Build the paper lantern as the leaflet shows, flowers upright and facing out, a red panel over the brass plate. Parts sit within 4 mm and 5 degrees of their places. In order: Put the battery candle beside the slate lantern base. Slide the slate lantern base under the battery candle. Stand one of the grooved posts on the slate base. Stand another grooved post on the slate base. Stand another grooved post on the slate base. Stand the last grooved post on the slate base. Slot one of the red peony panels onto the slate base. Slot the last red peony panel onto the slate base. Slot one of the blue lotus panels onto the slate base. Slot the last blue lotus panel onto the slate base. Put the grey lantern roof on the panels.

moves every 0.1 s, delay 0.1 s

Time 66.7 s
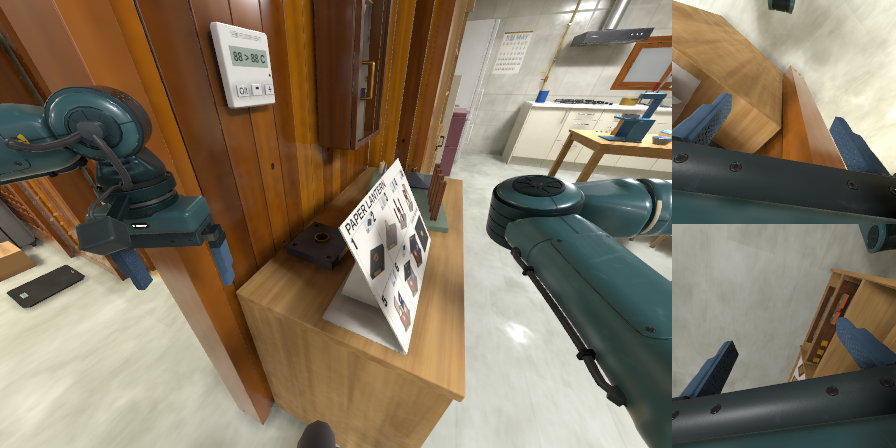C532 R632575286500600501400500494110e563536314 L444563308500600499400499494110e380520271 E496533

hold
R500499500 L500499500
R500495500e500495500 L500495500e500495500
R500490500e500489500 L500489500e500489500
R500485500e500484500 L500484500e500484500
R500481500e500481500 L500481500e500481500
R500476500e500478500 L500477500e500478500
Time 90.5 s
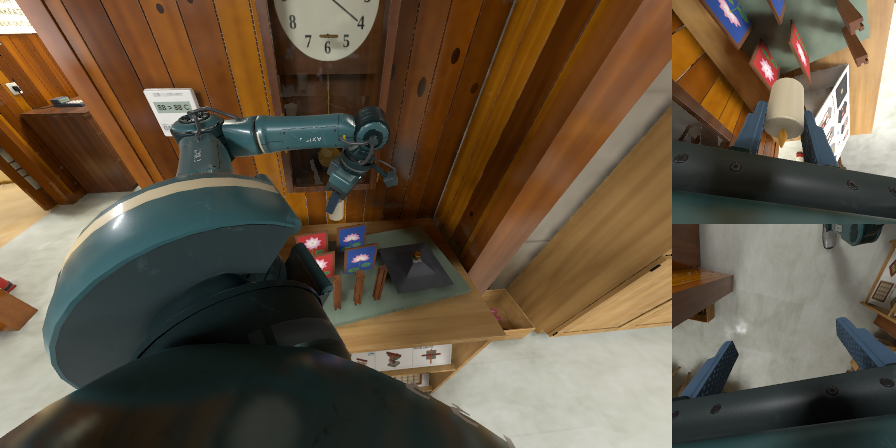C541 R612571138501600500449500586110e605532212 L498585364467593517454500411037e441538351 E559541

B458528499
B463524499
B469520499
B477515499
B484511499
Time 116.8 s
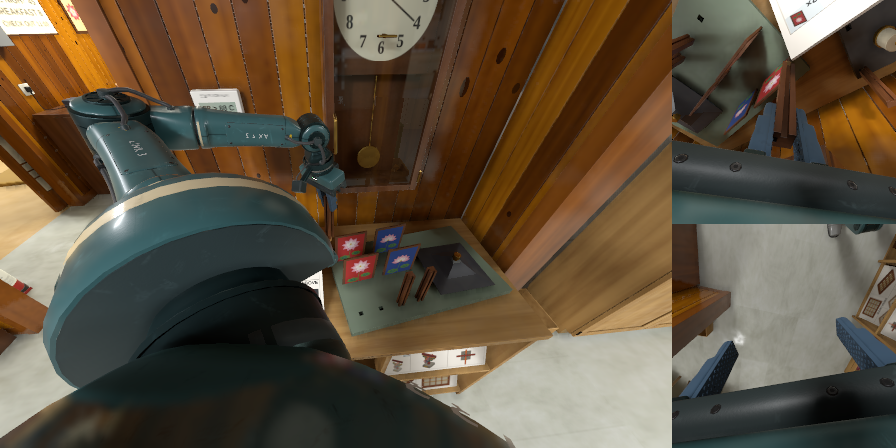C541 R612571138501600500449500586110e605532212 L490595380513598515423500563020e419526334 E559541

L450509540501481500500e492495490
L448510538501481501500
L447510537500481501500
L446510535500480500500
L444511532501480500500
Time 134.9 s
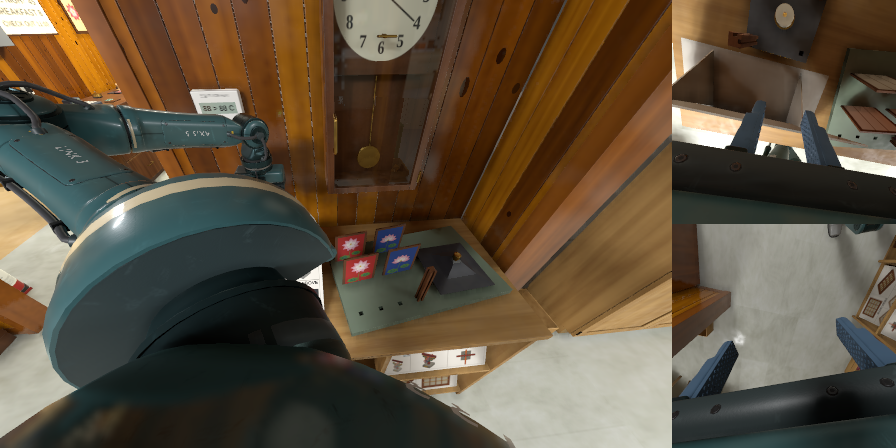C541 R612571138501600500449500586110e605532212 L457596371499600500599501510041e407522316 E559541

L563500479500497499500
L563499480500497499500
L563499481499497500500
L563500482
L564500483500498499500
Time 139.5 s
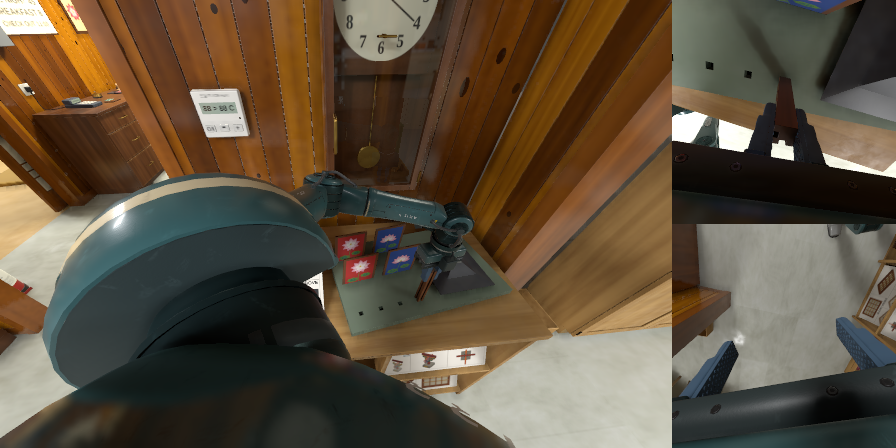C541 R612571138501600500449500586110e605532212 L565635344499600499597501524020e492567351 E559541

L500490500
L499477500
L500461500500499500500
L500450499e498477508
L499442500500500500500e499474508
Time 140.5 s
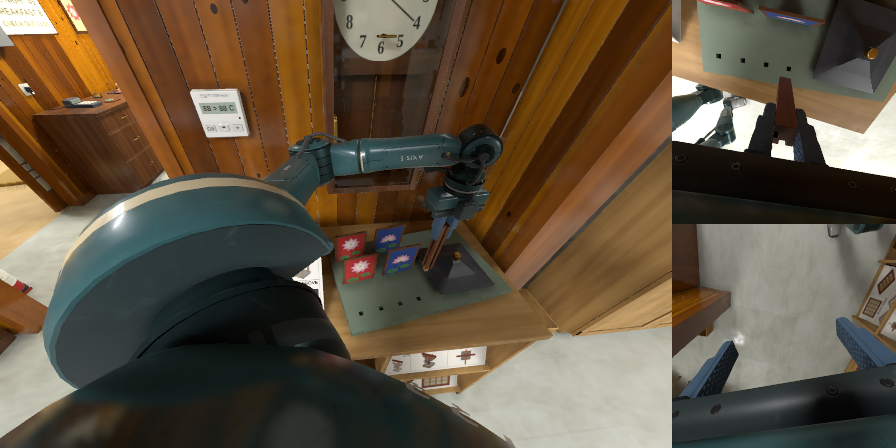C541 R612571138501600500449500586110e605532212 L560590345500600500598500517020e488551356 E559541

L451460508500518501500
L445468508500520500500
L442474509500522500500
L440478510500523500500
L439481512499524501500
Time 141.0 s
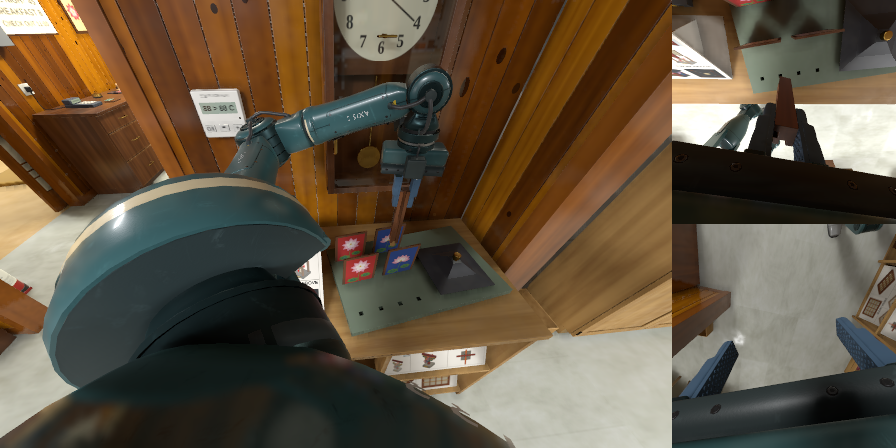C541 R612571138501600500449500586110e605532212 L532571350500600500598500482020e465542358 E559541

L438484514499525501500
L438486516500527500500
L439488519500528500500
L440491522500529501500
L441495525500530501500
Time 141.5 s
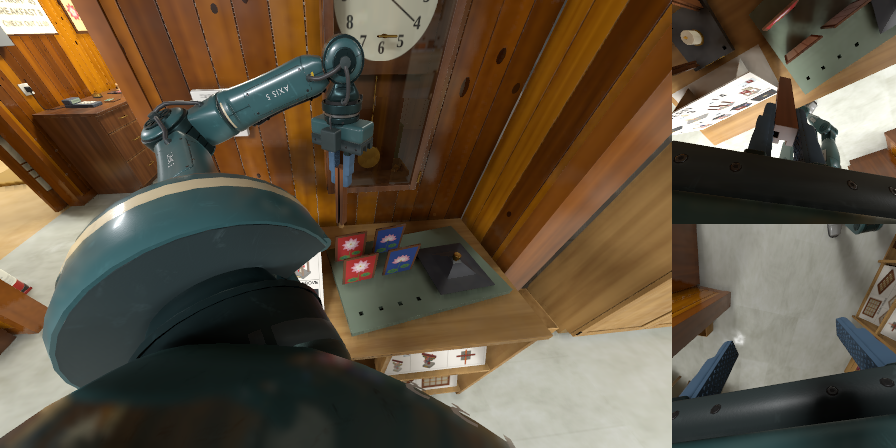C541 R612571138501600500449500586110e605532212 L496563360500600499575499434020e428534343 E559541

L443501529500532501500e463483465
L446506533500533500500e471477467
L451514537500533501500e481483476
L457523537501531501500
L468536530501525500500
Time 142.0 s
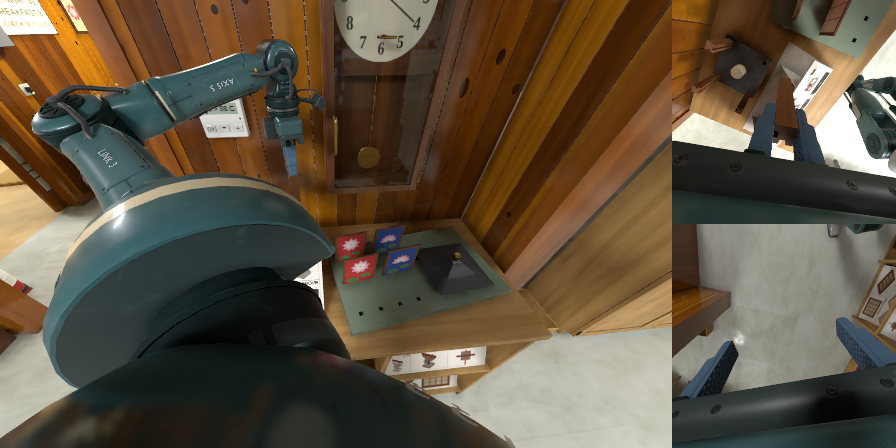C541 R612571138501600500449500586110e605532212 L471567376499600498531498405020e415527330 E559541

L477545522500518500500
L486549514500511501500
L493550508501507501500
L498549504e502506504
L499548502
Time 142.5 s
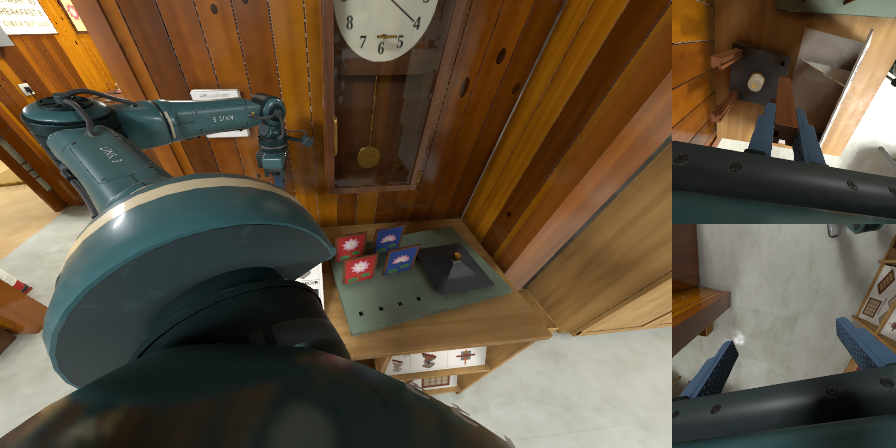C541 R612571138501600500449500586110e605532212 L461592384498600498507498400020e414527328 E559541

L500547501
L501546500
L501545500
L501543500
L500534500
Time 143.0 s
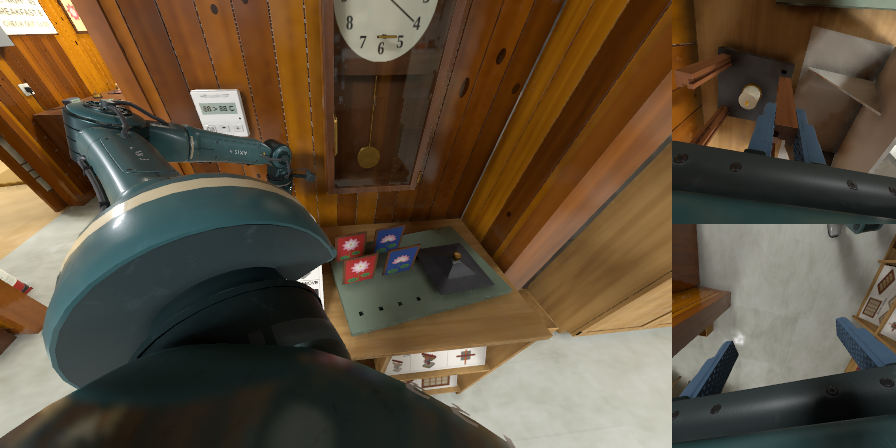C541 R612571138501600500449500586110e605532212 L461619384498600498507498400020e418530334 E559541

L500525500500501500500e506507507
L500513500
hold
hold
hold
hold
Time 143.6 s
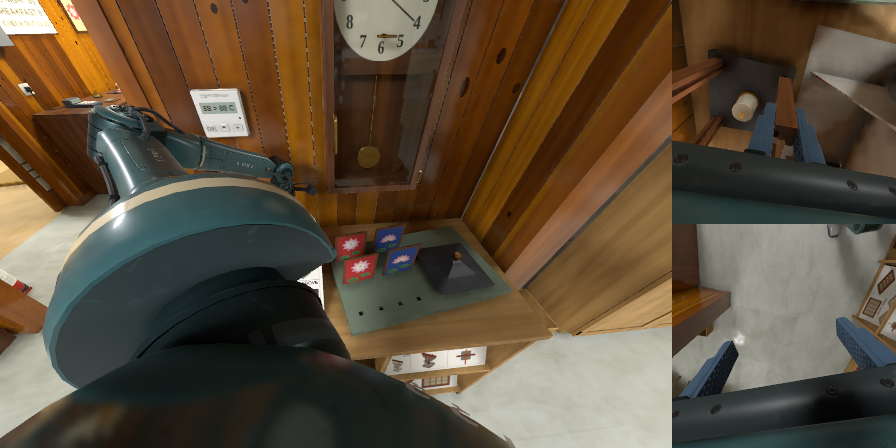C541 R612571138501600500449500586110e605532212 L461625384498600498506498400020e420532336 E559541

hold
L500503500500499500500
L499507500
L500508500
L500508500
L500508500
L499509500
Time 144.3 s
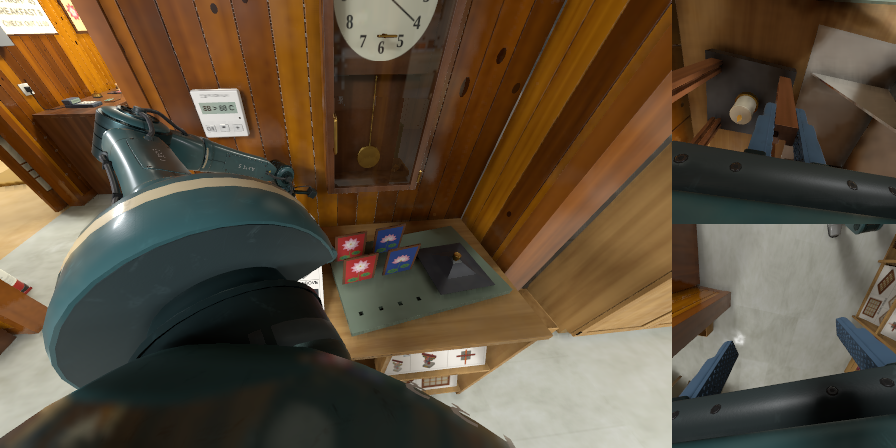C541 R612571138501600500449500586110e605532212 L461629384498600498507498400020e422533338 E559541

L499509500501500499500
L500508499
L500505500
L500502500
hold
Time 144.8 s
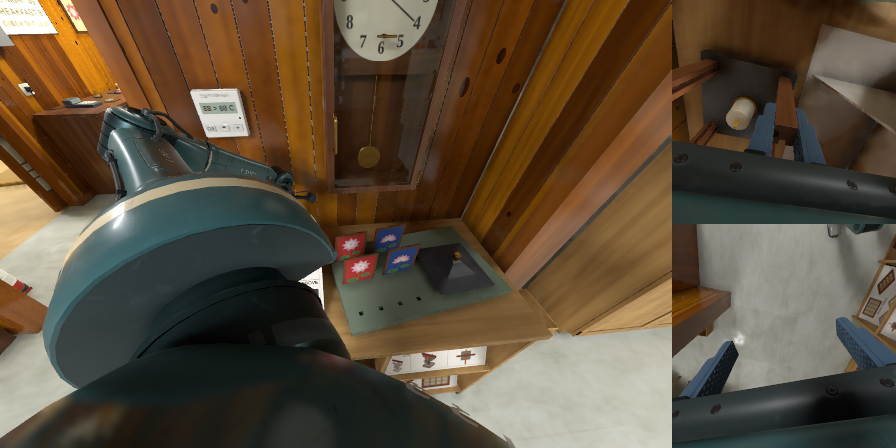C541 R612571138501600500449500586110e605532212 L461632384499600499507499400020e422533338 E559541

hold
L500501500500500500521
hold
hold
hold
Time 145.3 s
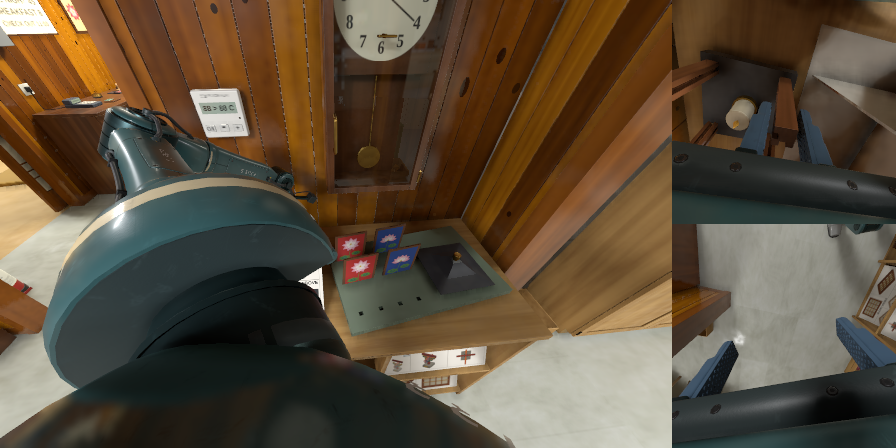C541 R612571138501600500449500586110e605532212 L461633384499600499507499400034e422533338 E559541

hold
hold
L500495500
L500486500
L500473500500500500488
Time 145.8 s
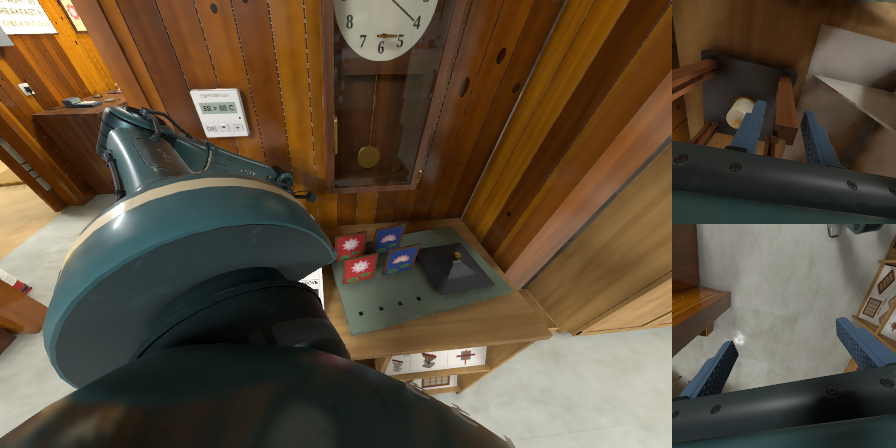C541 R612571138501600500449500586110e605532212 L461631384499600499507499400041e422533338 E559541

L501461499
L505452497e487493485
L511447494e488496486
L522450488e493499492
L534458482499499500500
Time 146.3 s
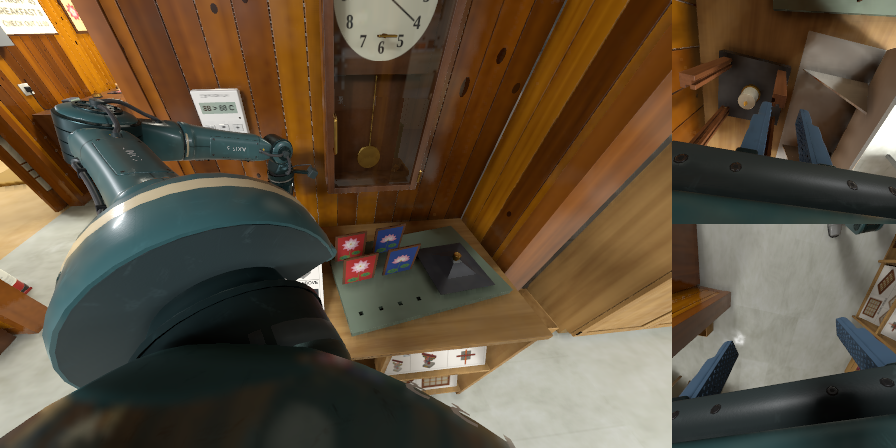C541 R612571138501600500449500586110e605532212 L464608382499600500507500400029e416529331 E559541

L544469478499498500500
L550479476500498500500
L553489475500497500500
L555499476499496499500
L555510480499495499500
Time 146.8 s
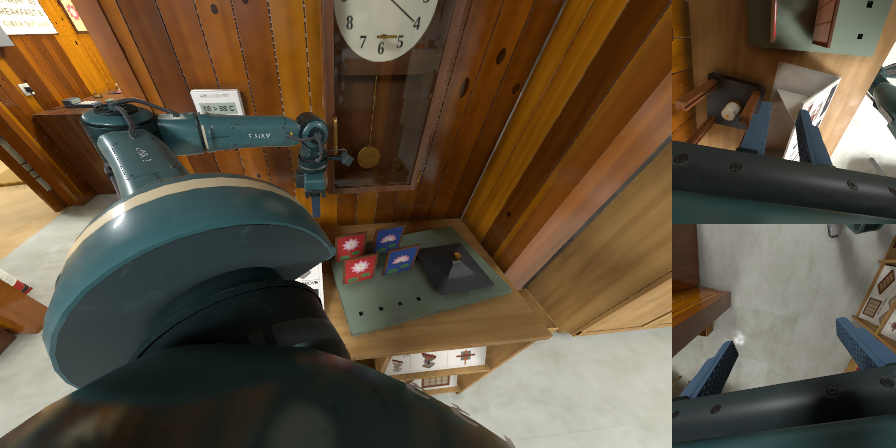C541 R612571138501600500449500586110e605532212 L492596369499600499512499401029e424532340 E559541

L553521483500494500500
L548531486500493500500
L541539490500493499500
L530544494501494499500
L518545497501496500500
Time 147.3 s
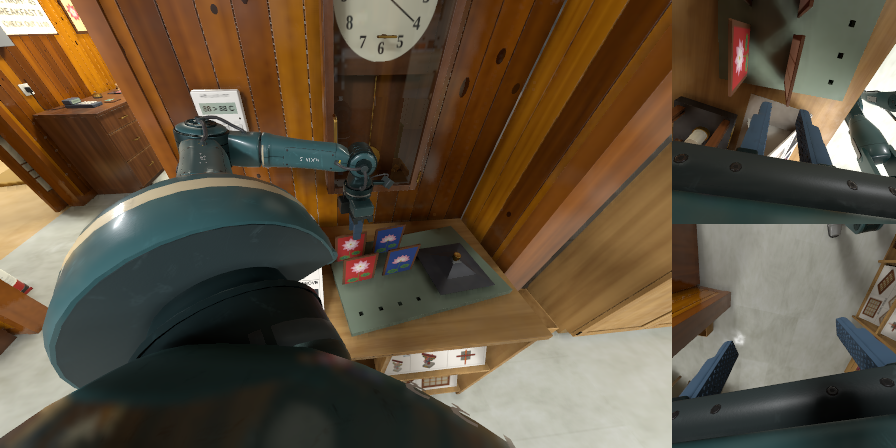C541 R612571138501600500449500586110e605532212 L514610362499600499522500403029e440540350 E559541

L508540499
L502529500
L500517500
L500507500
hold
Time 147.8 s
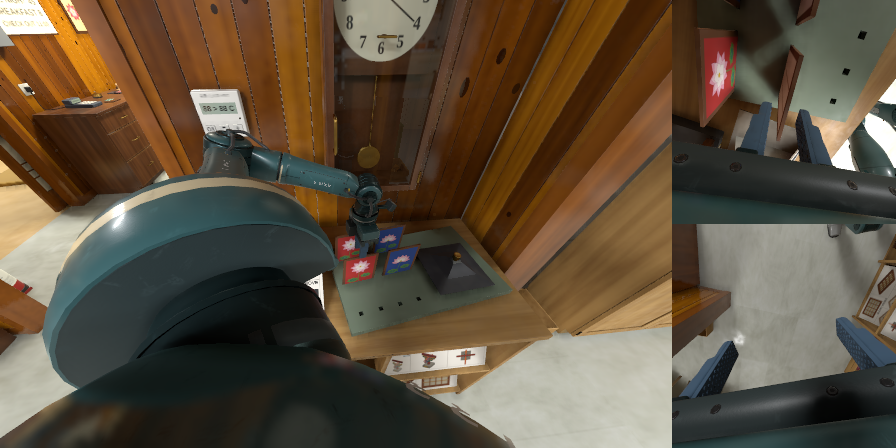C541 R612571138501600500449500586110e605532212 L518626362499600500525500403029e448546353 E559541

hold
L499509500
L499518499500500499500
L499521499
L500519500
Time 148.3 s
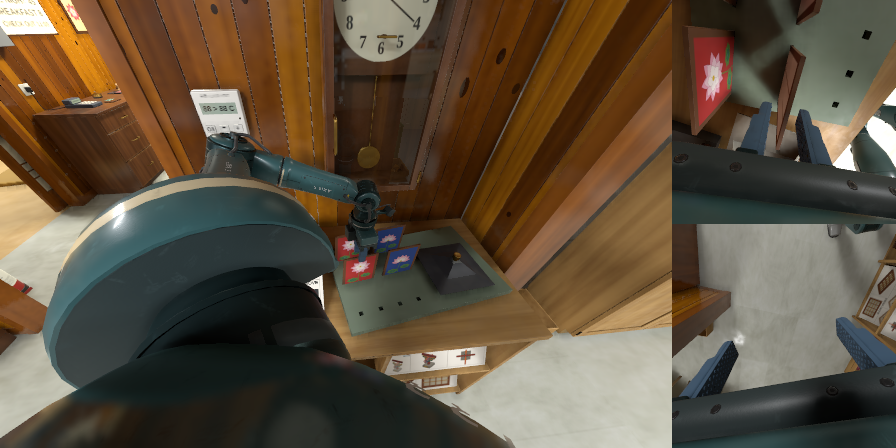C541 R612571138501600500449500586110e605532212 L517632361500600500525500403029e449548354 E559541

L500514500
L500509500
L500504500
hold
L500500500
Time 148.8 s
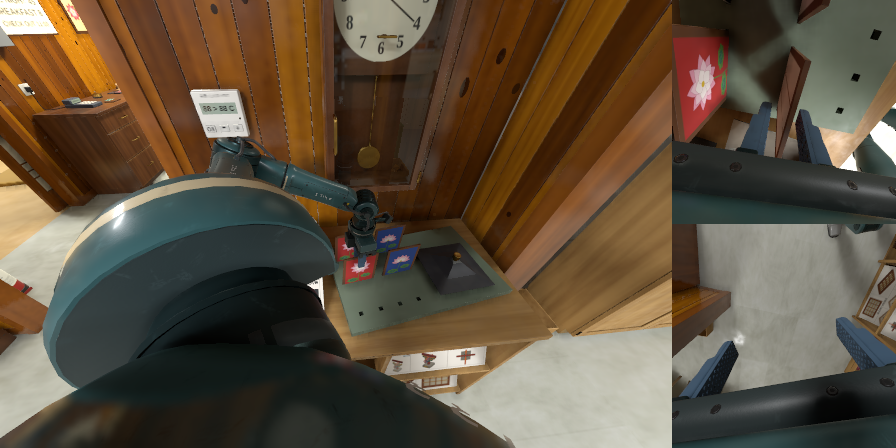C541 R612571138501600500449500586110e605532212 L517637361500600500525500403029e450550354 E559541

L500500500500500500471
hold
hold
hold
hold
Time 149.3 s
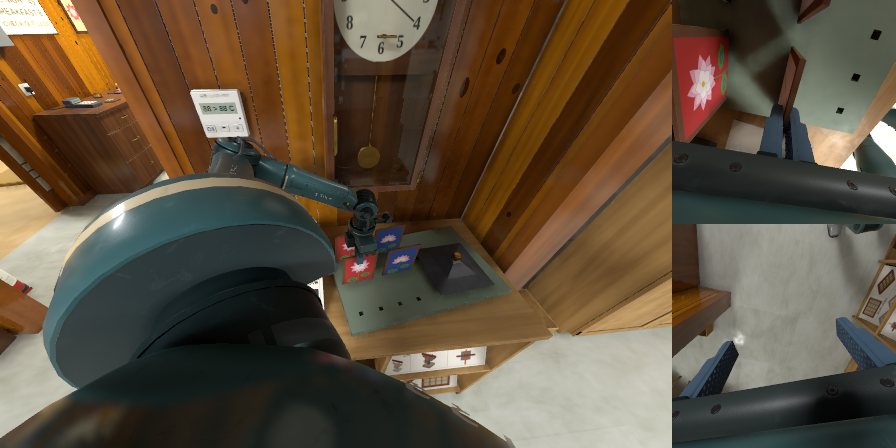C541 R612571138501600500449500586110e605532212 L517637361500600500525500403005e450550354 E559541

hold
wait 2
L500490500
L500478500
L500464500
L500453500
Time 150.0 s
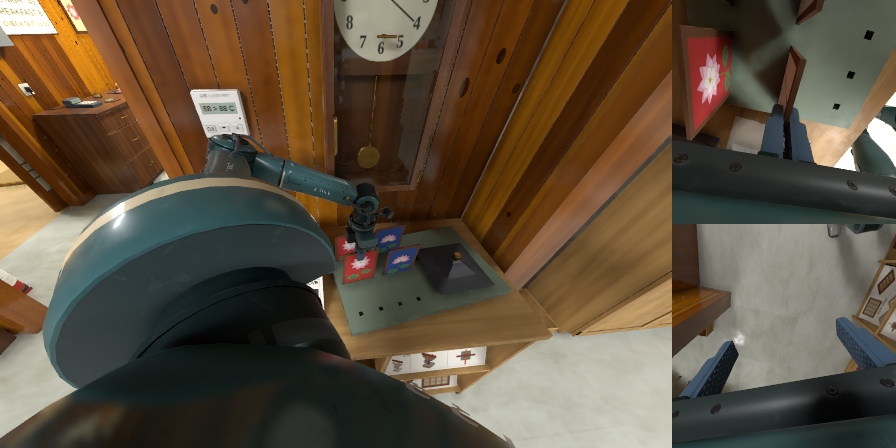C541 R612571138501600500449500586110e605532212 L517628362500600500525500403004e447547353 E559541

L499446499
L499443499
L498440499499498500500
L495439499499495500500
L490440498499491501500
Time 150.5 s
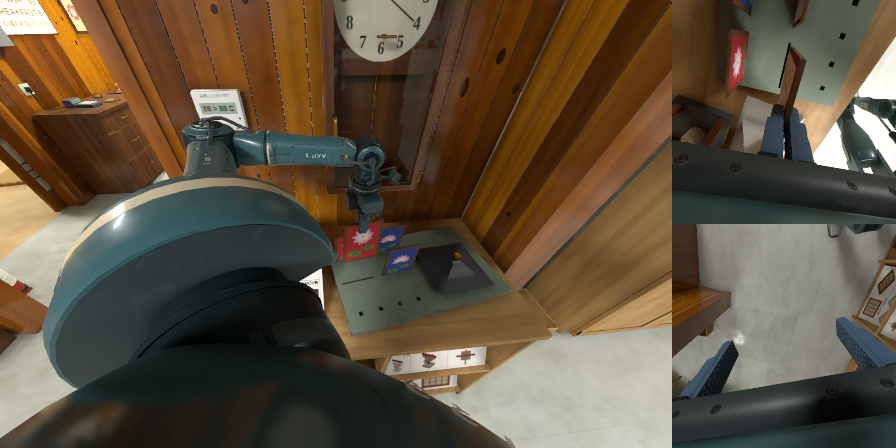C541 R612571138501600500449500586110e605532212 L516597361501600500528500404004e441540351 E559541

L484442497500485501500
L476446495500477500500
L469451494499470500500
L465461497499465500500e477495487
L464471501499462500500e477499485
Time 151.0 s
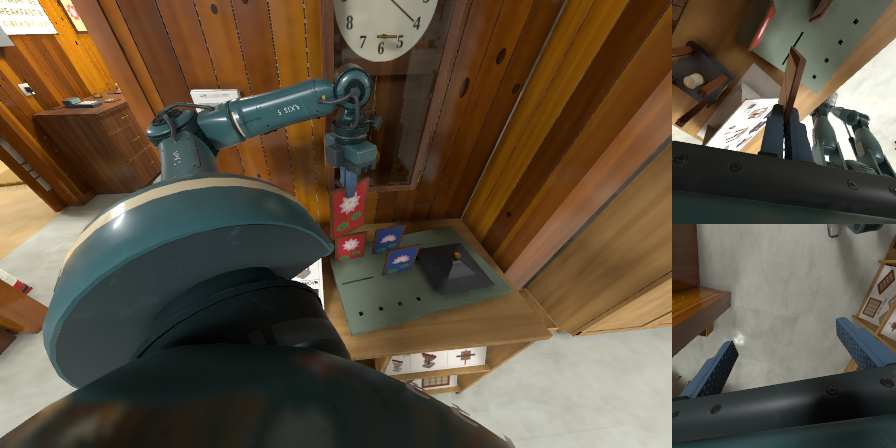C541 R612571138501600500449500586110e605532212 L505571359500600500562500421004e434536347 E559541

L464481507499462500500
L465487512499462501500
L466492517500462501500
L467496521500463500500e480487480
L468500524500463500500e482478479
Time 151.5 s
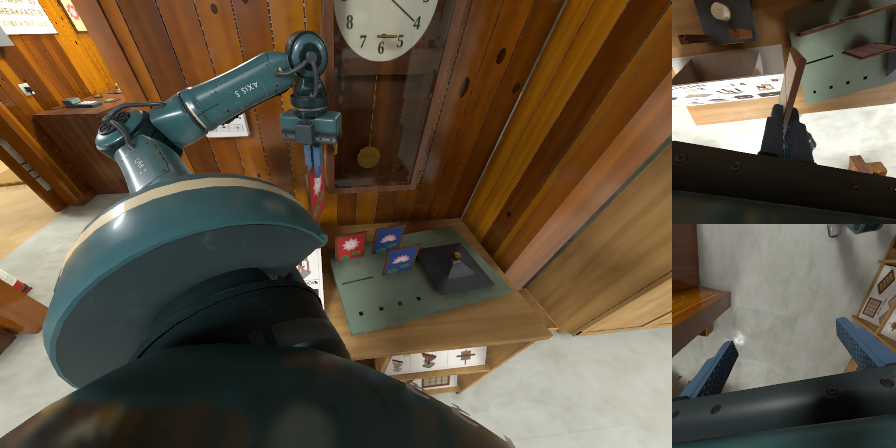C541 R612571138501600500449500586110e605532212 L484563366500600500599500487004e420533336 E559541

L469502526500463500500e487473481
L470504529500463500500e492475485
L470507532501463501500e496484491
L470510534501464501500e499495497
L470513536500464500500
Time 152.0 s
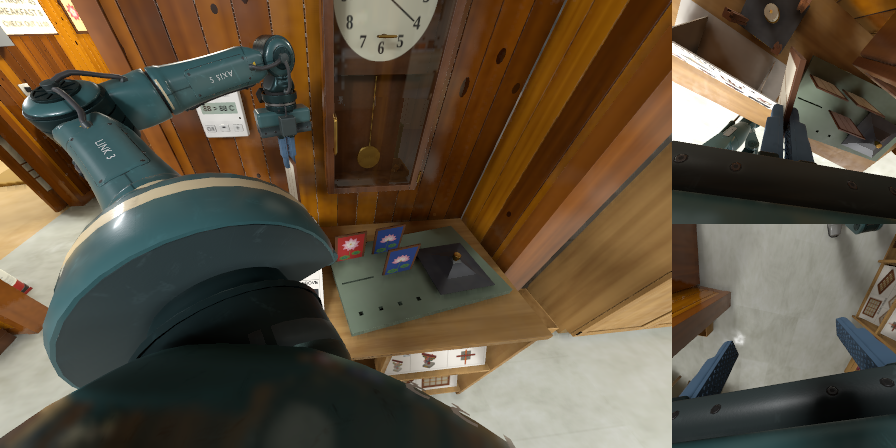C541 R612571138501600500449500586110e605532212 L470565381500600500588501548004e416523330 E559541

L471515537500463500500
L472516538500463500500
L472517539500464501500
L472518539500464501500
L473519538500465500500
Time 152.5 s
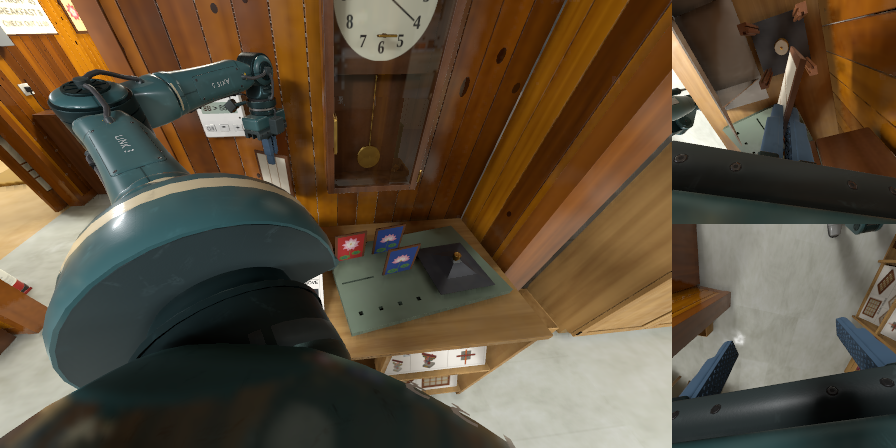C541 R612571138501600500449500586110e605532212 L452574403500600499531502595004e421524336 E559541

L476520535500468500500
L483525525500477501500
L491528515501486501500
L497526507
L499520502
